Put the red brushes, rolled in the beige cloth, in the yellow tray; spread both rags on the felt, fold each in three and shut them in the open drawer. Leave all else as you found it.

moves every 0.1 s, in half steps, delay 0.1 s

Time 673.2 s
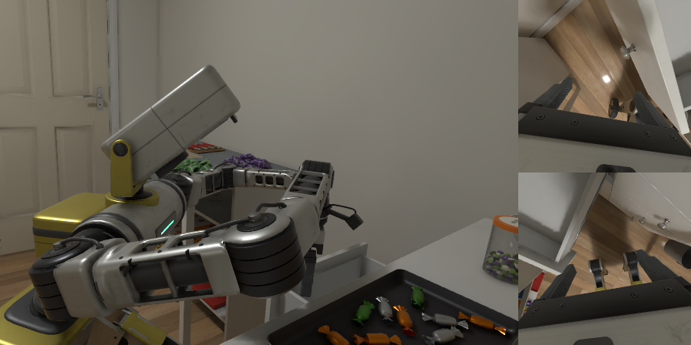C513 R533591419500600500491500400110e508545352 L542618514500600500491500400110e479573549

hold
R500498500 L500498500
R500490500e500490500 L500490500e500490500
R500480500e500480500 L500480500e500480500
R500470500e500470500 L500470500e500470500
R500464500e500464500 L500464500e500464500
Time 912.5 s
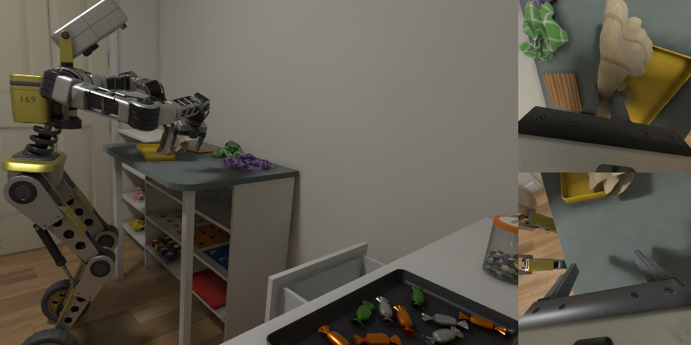C513 R431562607468587538583507556100e418523522 L405555668536591522421542455020e339501711

R469514548512504513500 L470502555504502491500
R471512549512506513500 L470502553504504491500
R472512545512504511500 L473502549502504490500
R482508527507502508500 L483500531501502494500
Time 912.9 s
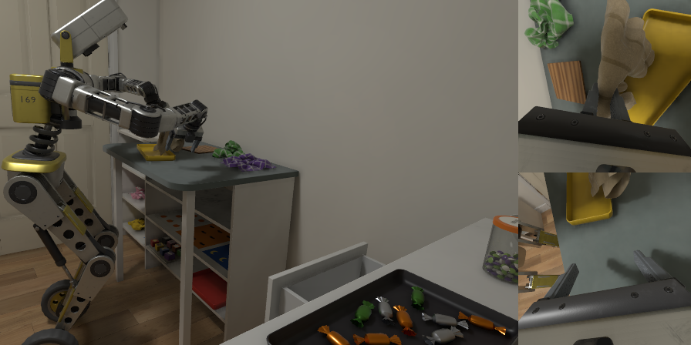C513 R425565616461580545584510554100e418528526 L399555678541588523423547458020e322503716

hold
hold
hold
hold
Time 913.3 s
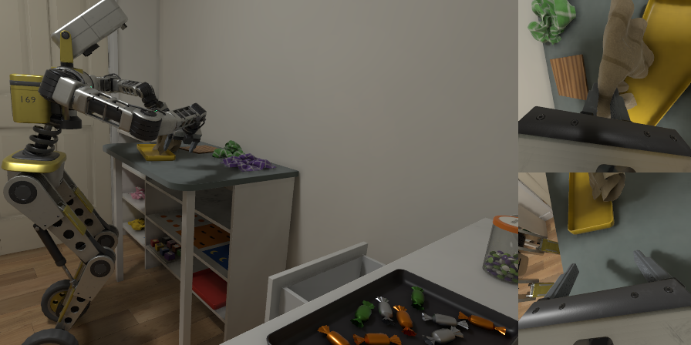C513 R422566621458577549584512553100e417530528 L396555684544586523424550460020e316504716

R500500500
hold
hold
hold
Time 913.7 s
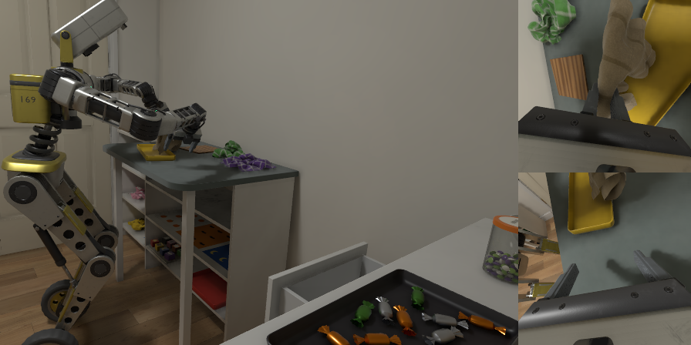C513 R422566621458577549584512553100e417530528 L396555684544587523424550459020e316504716

hold
L497504493500502498500
L495508485500504498500
L492512482500504498500
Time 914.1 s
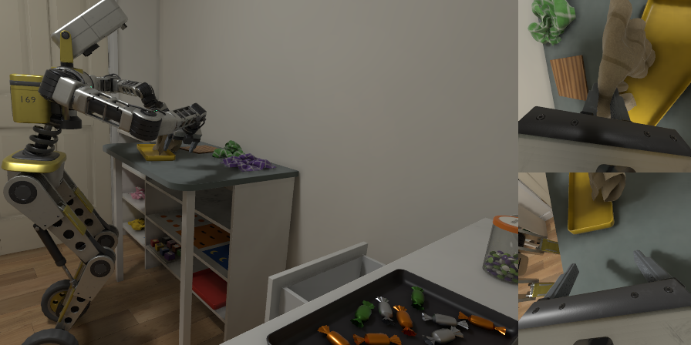C513 R422566621458577549584512553100e417530528 L396556683545586523424551460020e316505716

L492512482502504498500
L493514486
L493516492500502500500
L495518497
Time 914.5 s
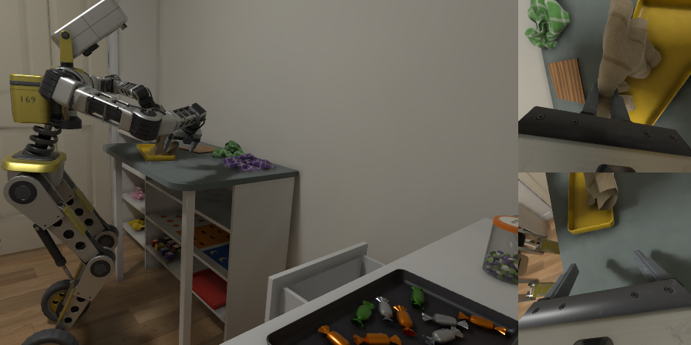C513 R422566621458577549584512553100e417530528 L394559679546585523423552463020e316505716

L493518496
L491518496500500502500
L489518495499500504500
L489518495497500503500
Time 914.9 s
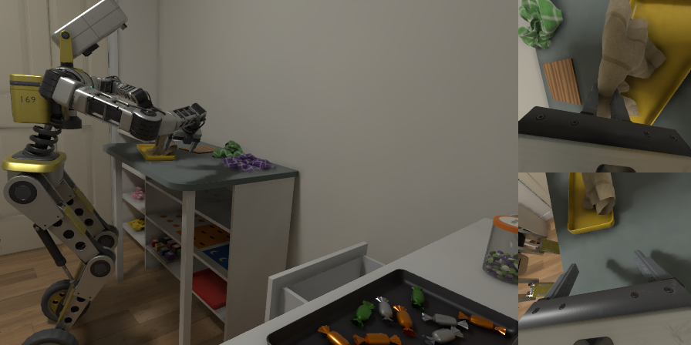C513 R422566621458577549584512553100e417530528 L392563679546586522422551462020e316507716

L489516495497500503500
L489516495499500506500
L489516494499500506500
L487516493
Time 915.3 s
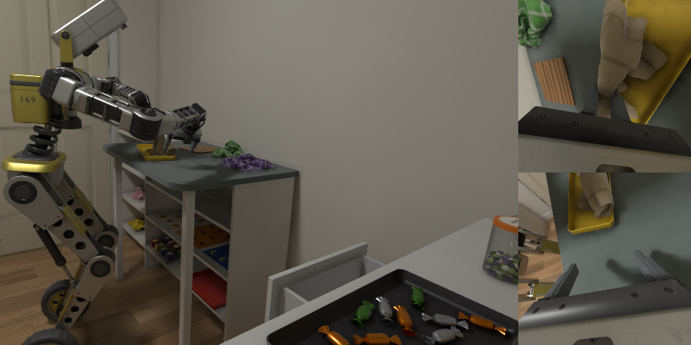C513 R422566621458577549584512553100e417530528 L390566678543588521421548462020e316508716

L487514493
L485514493498500502500
L485514493
L485514495500500502500
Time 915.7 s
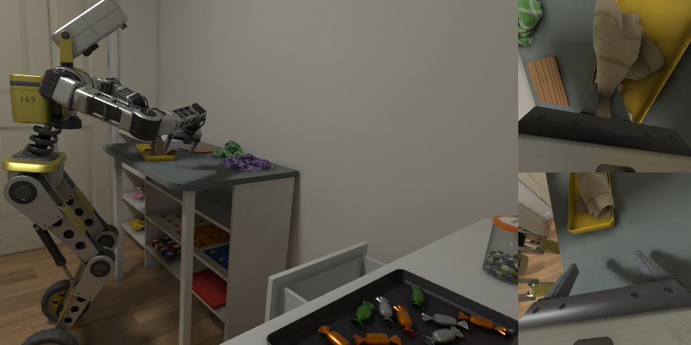C513 R422566621458577549584512553100e417530528 L387569676541589520420546461020e315509716

L487512493
L493508496
hold
hold
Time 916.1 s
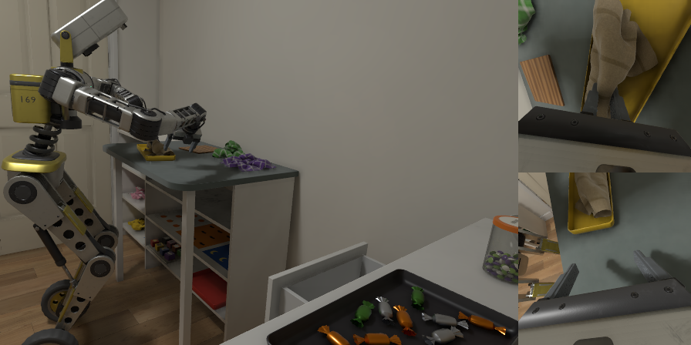C513 R422566621458577549584512553100e417530528 L385572675541589520420546461020e315509716

hold
L511480505
L521462509500500498500e506482501
L526454512
L526456512500500498500
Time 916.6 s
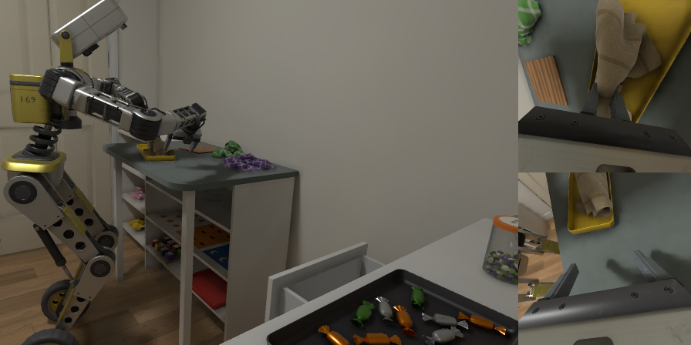C513 R422566621458577549584512553100e417530528 L387568676541589520420546461020e315508716

L526460512
L530466515
L530470515
L530470515
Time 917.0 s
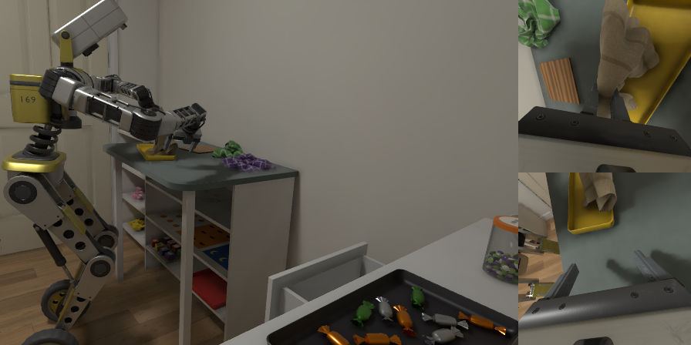C513 R422566621459577549584512553100e417530528 L393559679542589520420546461020e317505716

L530470513
L531472515
L537486518502500498500
L543498520503500497500
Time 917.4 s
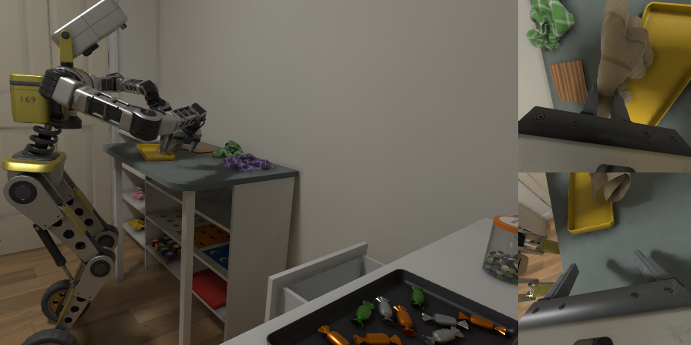C513 R422566621458577549584512553100e417530528 L399553682542589520420547461020e320503716

L545504520
L544504522501500496500
L546504522e521496496
L543506520501500496500e524494495
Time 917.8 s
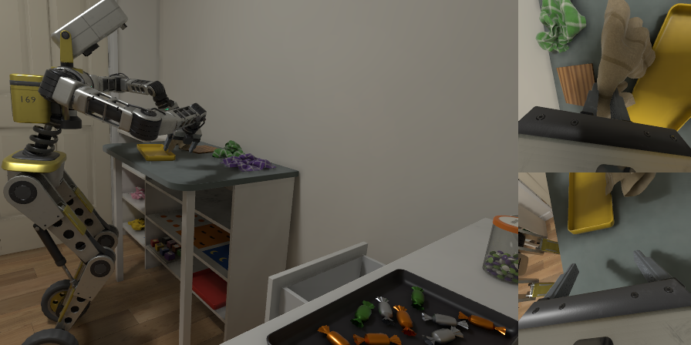C513 R422566621459577549584512553100e417530528 L409554686543588521421548462020e325503715

L524512511503500495500
L503522503503500495500
L494528499
L493526496501500496500
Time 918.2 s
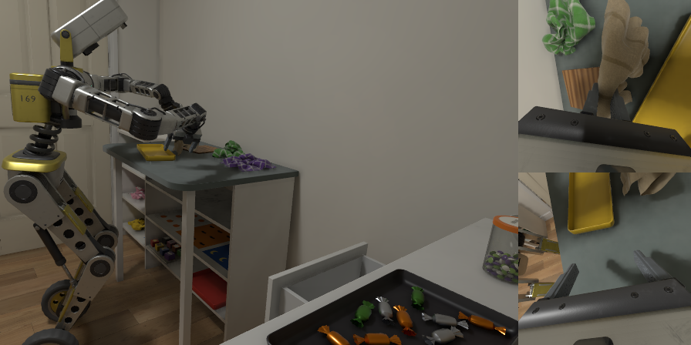C513 R422566621458577549584512553100e417530528 L414557689546586523423551462020e328503715

L483520492
L474514488
L470510485
L470510485
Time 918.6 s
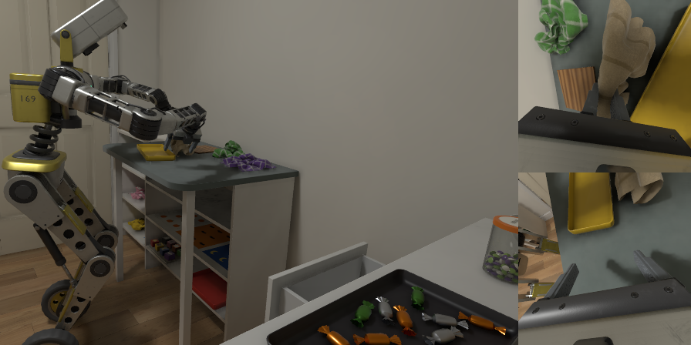C513 R422566621458577549584512553100e417530528 L411561688548585523424553463020e326505715

L470506485
L472502488
L474500488
L474500488
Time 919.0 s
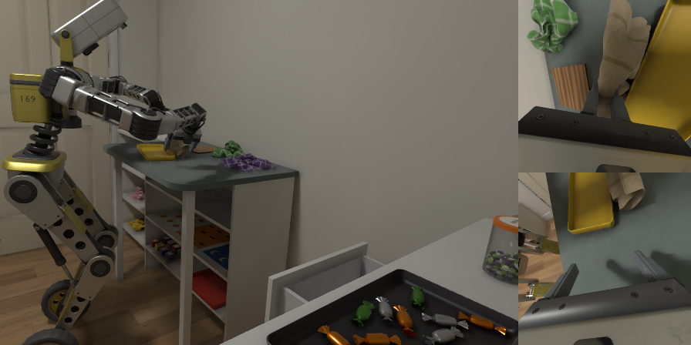C513 R422566621458577549584512553100e417530528 L405563685548585523424553463020e322506716

L474500486
L476500489
L483500492
hold
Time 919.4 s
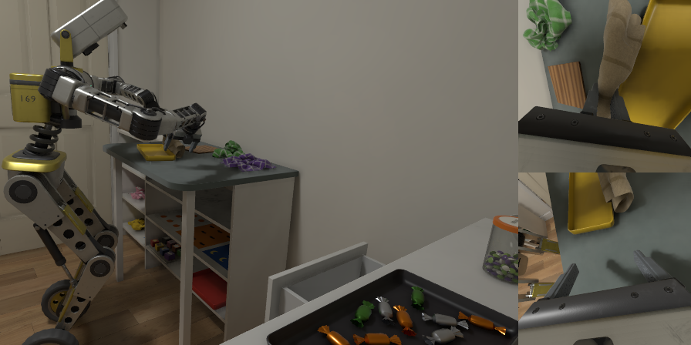C513 R422566621458577549584512553100e417530528 L400563682548585523424553463020e319507716

hold
hold
hold
hold
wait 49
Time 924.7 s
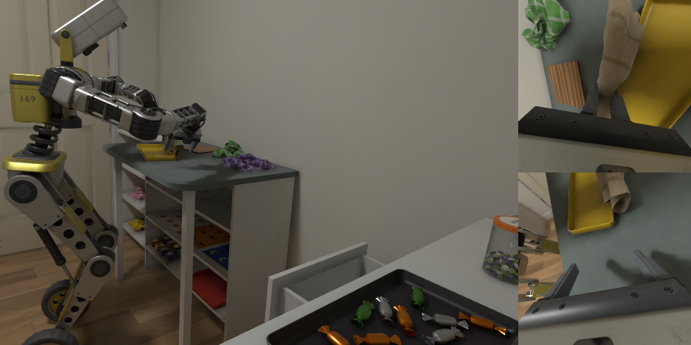C513 R422566621458577549584512553100e417530528 L398563682548585523424553463020e319507716

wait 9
L493496496
L485492493
L483490492
L481492492
L476502489500500502500
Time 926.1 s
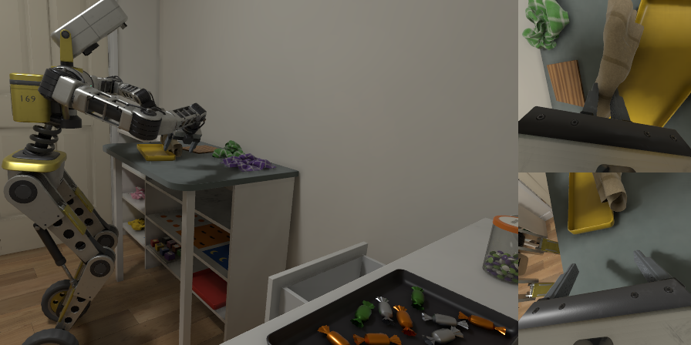C513 R422566621458577549584512553100e417530528 L396561680548585523424553463020e317507716

L470514485499500504500
L467530484498500508500
L469538485495500511500
L474534488
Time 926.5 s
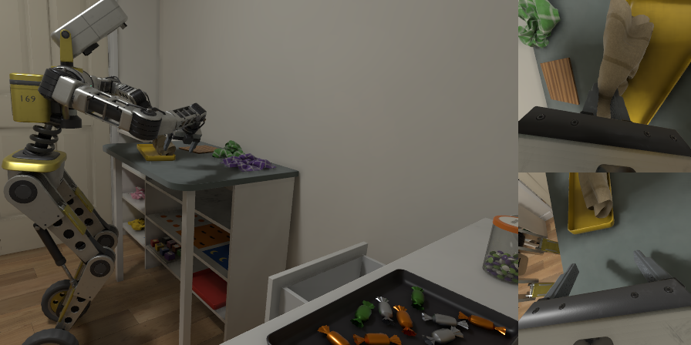C513 R422566621458577549584512553100e417530528 L390564678545586522422550462020e315507716

L478526489497502505500
L481520492
L483520492500500502500
L483520492499500504500
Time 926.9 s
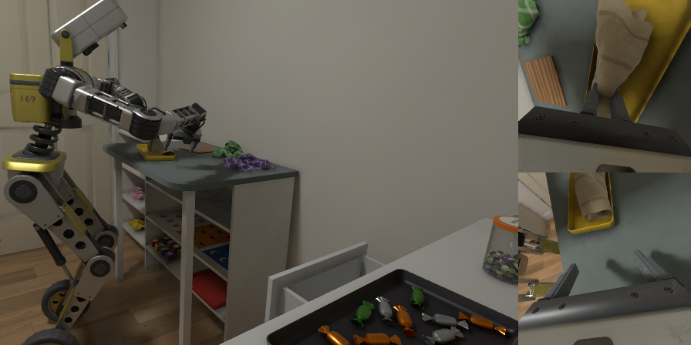C513 R422566621458577549584512553100e417530528 L385570675541589520420546462020e314509716

L485518493497500503500
L487516493497500503500
L487514493499500504500
L493510496499500504500
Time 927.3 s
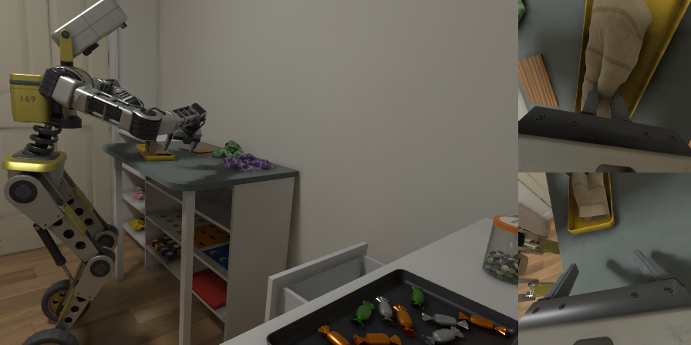C513 R422566621458577549584512553100e417530528 L382574674539590519419544461020e314510716

hold
L500500500
hold
L500500500
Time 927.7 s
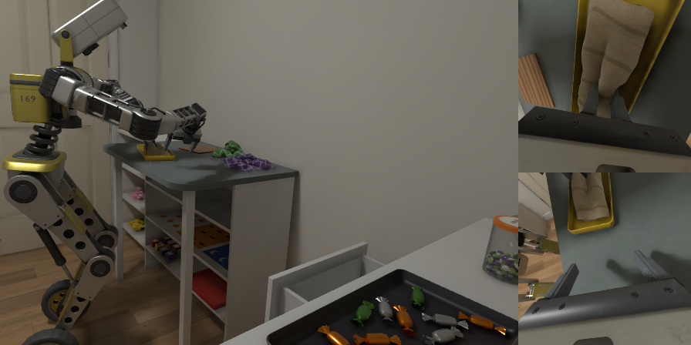C513 R422566621458577549584512553100e417530528 L381576673538591519418542461020e314511716

L498504498498500502500
L497508497497500505510
L498508500497500505509
L500504500
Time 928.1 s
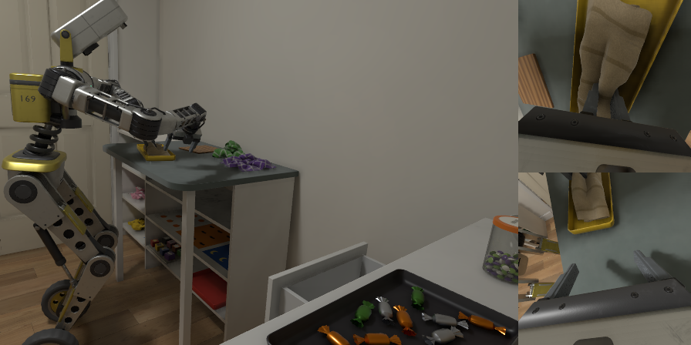C513 R422566621459577549584512553100e417530528 L381576673536591518418540460030e314511716

hold
hold
hold
hold
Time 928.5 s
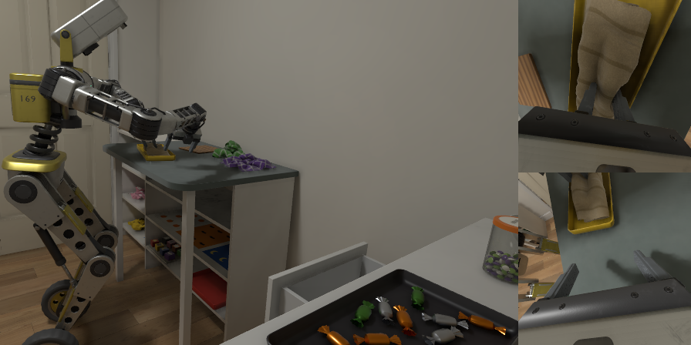C513 R422566621458577549584512553100e417530528 L381577673535592517417539460029e314511716

hold
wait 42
L500500500500500500504
hold
hold
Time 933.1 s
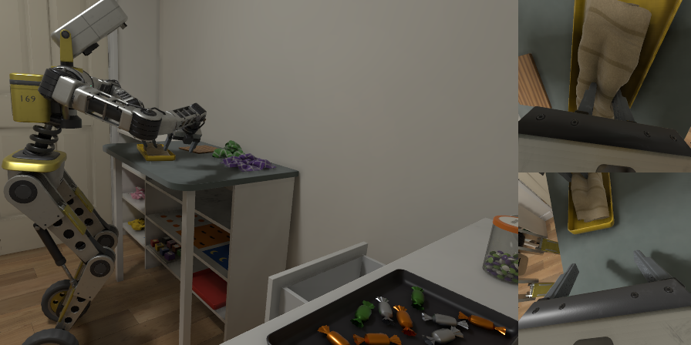C513 R422566621458577549584512553100e417530528 L381577673535592517417539460029e314511716

hold
L500500500500500500505
hold
L500498500
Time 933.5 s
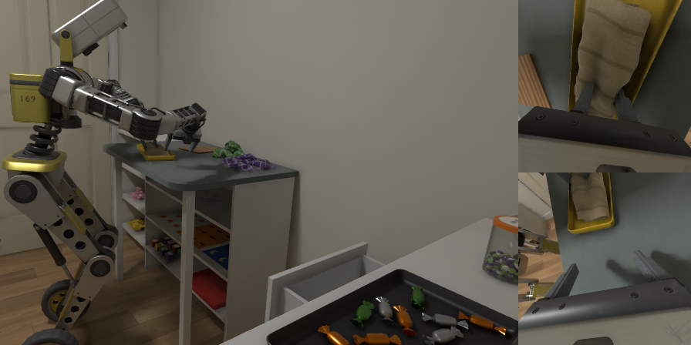C513 R422566621458577549584512553100e417530528 L381577673535592517417539460038e314511716

L498486500496500507500
L495470497493500515500
L493462496492498519500e510478502
L495462497491500521508e512478503
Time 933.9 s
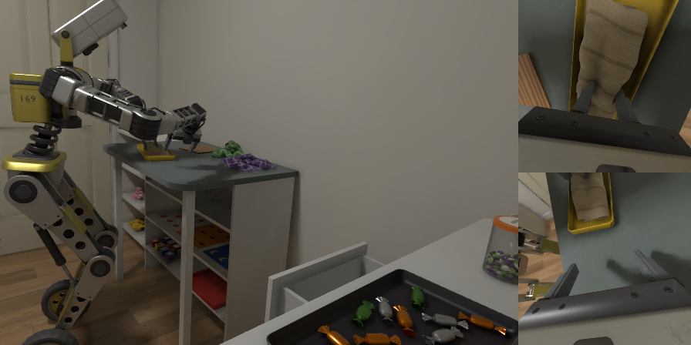C513 R422566621458577549584512553100e417530528 L380574673531594514415534459038e315509716

L500454500491500521500e513478499
L507446504489500520507e515476497
L511442505489500520500
L511440505491500521507
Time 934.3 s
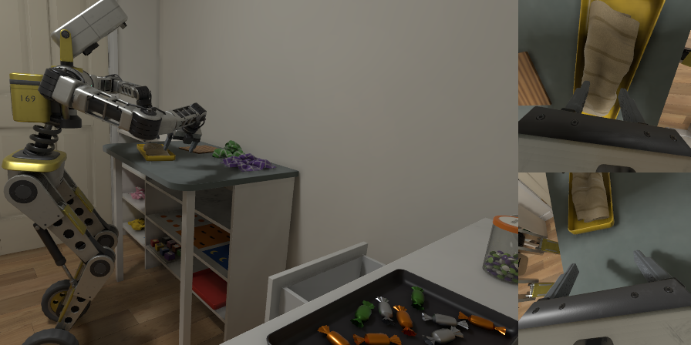C513 R422566621459577549584512553100e417530528 L380564673516598508412518457053e317504716

L509438504491500521500
L509444504490500518500
L507466504494500511500
hold
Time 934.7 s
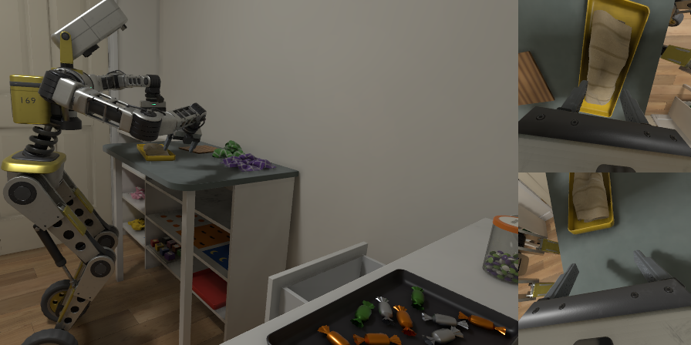C513 R422566621459577549584512553100e417531528 L382551674502600501410502456060e323500715

L500500500
hold
R500498500500502500496 L500500500500498500500
R504492501498504498500 L506500501500486500500
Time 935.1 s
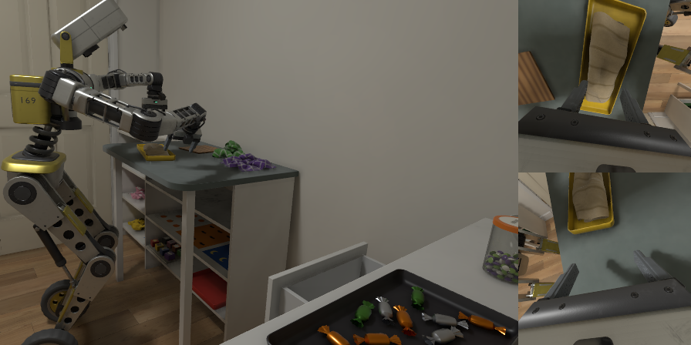C513 R422566621459577549584512553100e417531528 L383549674500600500410500456060e324499715

R508486500495506495496 L514498501500472498500
R511482498491508496500e506474501 L520498502500466498500
R511482498491510496496 L520498502500466498497
R512482501491508496500 L518498502500466498497
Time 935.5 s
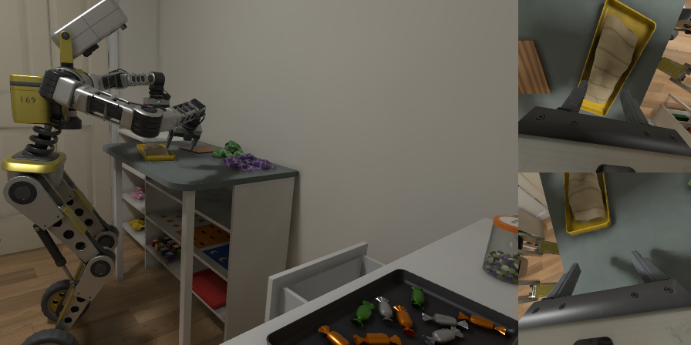C513 R424563621462579548586512549092e418528528 L385549674501600500418501442060e325499715

R510482500491508496496 L518498502500466498500
R510480500491508496500 L518498504498466498500
R511480498493508494496 L518498502498466498500
R511482498491510494500 L518498502500468498500
